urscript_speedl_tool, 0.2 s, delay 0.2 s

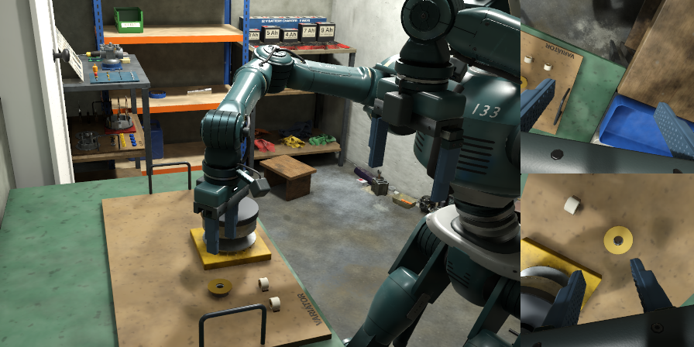R -52 484 789, -1 100 0, -46 0 -89, 51. L 207 274 627, 0 100 -1, 48 0 -88, 110. Base. Camera 599, 1 41 91, 100 -4 0

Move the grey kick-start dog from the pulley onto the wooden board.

speedl(in_tool([-0.097, -0.205, -0.064, 0.00, 0.01, 0.07]), a=5) # right
rq_move(138) # right
speedl(in_tool([0.000, 0.000, 0.000, 0.00, 0.00, 0.00]), a=5) # left
rq_move(0) # left
set_base([0.000, 0.000, 0.00])
